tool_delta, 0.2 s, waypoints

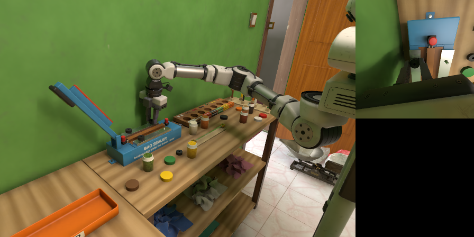R -98 408 857, -8 99 9, 84 12 -53, 24. Base. Camera 495, 2 42 91, 100 -4 0

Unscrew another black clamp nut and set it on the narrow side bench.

R500499501501501446496 B500500500
